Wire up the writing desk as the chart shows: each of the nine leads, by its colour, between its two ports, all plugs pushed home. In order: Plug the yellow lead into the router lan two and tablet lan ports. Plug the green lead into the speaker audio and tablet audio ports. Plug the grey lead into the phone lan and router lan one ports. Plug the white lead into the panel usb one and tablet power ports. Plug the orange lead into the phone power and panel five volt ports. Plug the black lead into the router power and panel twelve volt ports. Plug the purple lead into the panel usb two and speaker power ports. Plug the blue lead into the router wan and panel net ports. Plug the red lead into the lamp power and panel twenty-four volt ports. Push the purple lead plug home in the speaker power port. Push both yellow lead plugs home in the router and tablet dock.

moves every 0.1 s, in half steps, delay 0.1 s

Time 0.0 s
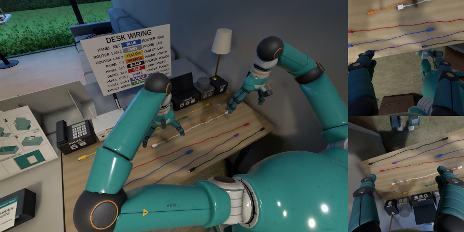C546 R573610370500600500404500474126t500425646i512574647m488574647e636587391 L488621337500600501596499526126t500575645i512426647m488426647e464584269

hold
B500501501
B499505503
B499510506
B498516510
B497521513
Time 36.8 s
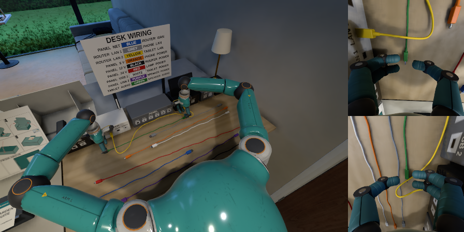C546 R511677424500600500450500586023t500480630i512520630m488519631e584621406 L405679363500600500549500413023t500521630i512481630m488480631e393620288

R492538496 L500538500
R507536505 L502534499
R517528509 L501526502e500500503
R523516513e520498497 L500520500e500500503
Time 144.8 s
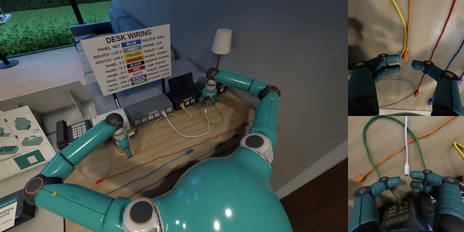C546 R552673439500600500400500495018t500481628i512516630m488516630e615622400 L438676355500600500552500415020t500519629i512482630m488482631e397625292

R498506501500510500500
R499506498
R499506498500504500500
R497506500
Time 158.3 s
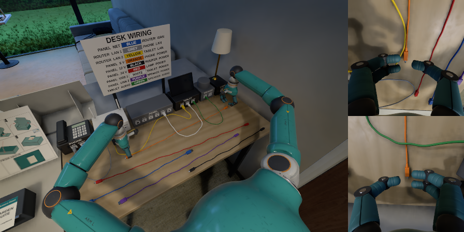C546 R587675447500600500444500583020t500481629i512518631m488518631e622624381 L438677355500600500551499414020t500519629i512482630m488482631e414627284

R500500500502500499500
hold
hold
R500506500 L487508490
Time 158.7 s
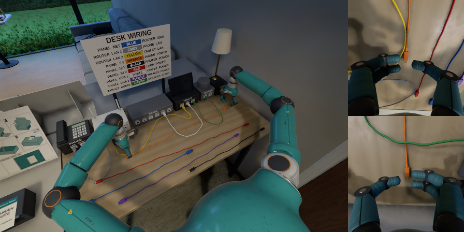C546 R587675447500600500444500583020t500481629i512518631m488518631e622624381 L438677355500600500551500414020t500519629i512482630m488482631e414628284

R498512501 L475516481
R497516500500502500500 L469518476
R498518501 L467518478
R498520501 L471522479
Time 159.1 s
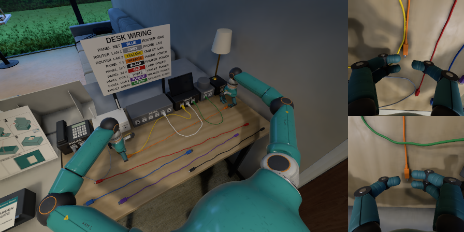C546 R586678447500600500445500583020t500481629i512518631m488518631e622625382 L432680351500600500551500414020t500519629i512482630m488482631e412628280

R498522501 L476526483
R498522501e498500501 L486534488
R498522501500502500500 L499538498
R500518500 L513530513
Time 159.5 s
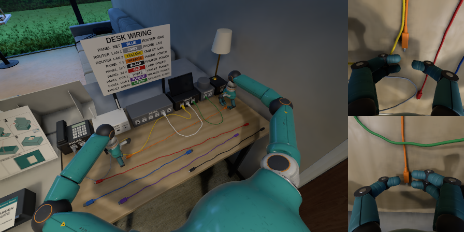C546 R586683447500600500445500583020t500481629i512518631m488518631e622626382 L428686348501600500551499414020t500519629i512482630m488482631e410630275

R500518500 L526516523
R500512500 L533504525
R500510500 L534502524
R500508500 L530498519e511496527
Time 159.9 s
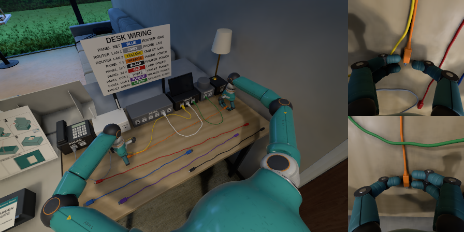C546 R586686447500600500446500584020t500481629i512518631m488518631e622627382 L434689352500600500552499414020t500519629i512482630m488482630e412633280

R500508500 L524496514
L513496507
hold
hold
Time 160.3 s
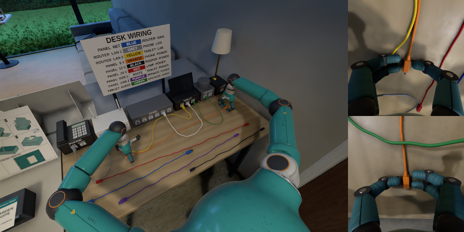C546 R586687447500600500446500584020t500481629i512518631m488518631e622628382 L438689355500600500551500414020t500519629i512482630m488482631e414633284

hold
Rt500504500i500496500m500495500 Lt500495500i500504500m500504500
Rt500505500i500495500 Lt500494500i500505500m500505500
Ri500495500m500494500 Lm500505500
Rt500504500i500495500m500494500 Lt500496500i500505500m500505500
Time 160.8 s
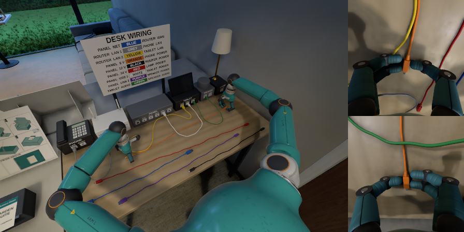C546 R586687447500600500446500584013t500484629i512515631m488514631e622628382 L438689355500600500551500414013t500515629i512485630m488485631e414633284

Rt500503500i500495500m500494500 Lt500502500i500505500m500501500
Rt500498500i500495500m500499499 Li500505500
Ri500495500 Lt500500499i500500499m500501499
R500500500t500500499i500499499m500498498 Lt500493496i500503497m500506497
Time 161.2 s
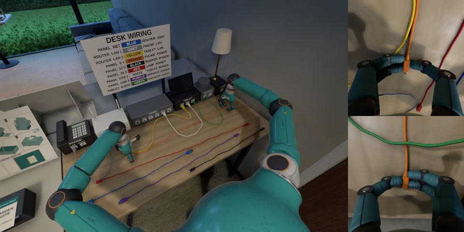C546 R586687447500600500446500584009t500485630i512510631m488511631e622628382 L438689355500600500551500414011t500516630i512490631m488487631e414633284

Rt500508496i500497497m500493497 Lt500487493i500507495m500510495
Rt500513493i500494495m500490495 Lt500485491i500511494m500513493
Rt500510495i500494497m500492497
Rt500510494i500493496m500491495
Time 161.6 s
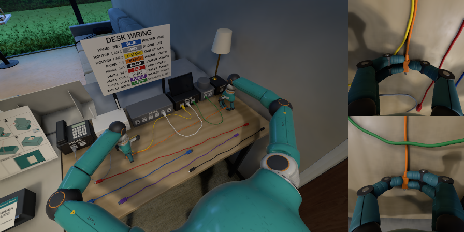C546 R586687447500600500446500584006t500486629i512509630m488510630e622628382 L438689355500600500551500414007t500513628i512489630m488489630e414633284

Rt500510494m500490495 Li500512494
Rt500511493i500492496m500489494 Lt500486492m500512494
hold
Rt500512493
R500498500 L500498500
R500484500m500488494 L500484500
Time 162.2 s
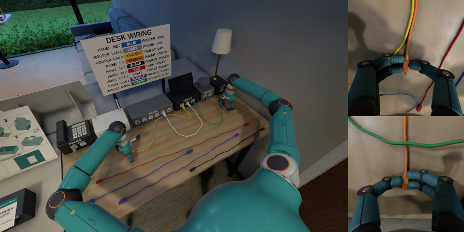C546 R586687447500600500446500584006t500487629i512509630m488510631e622628382 L438689355500600500551500414006t500513629i512489630m488489630e414633284

R500466500i500491495m500488493 L500466500
R502446496t500513492 L502444496
R507434487m500487493 L506430488
R522436463 L520430467
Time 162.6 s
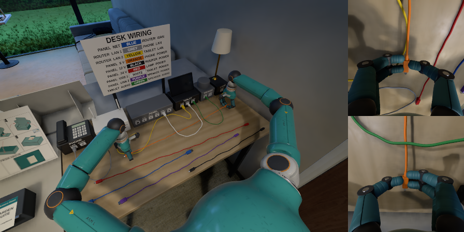C546 R586680447500600500446500584005t500487629i512509630m488510631e623626381 L438682355500600500551500414006t500513629i512489630m488489630e414630284

R534446440i500490494m500487492 L534440443
R542456427t500514491m500486491 L542452427e484468454
R541462422 L542462421
R539468426 L540468425
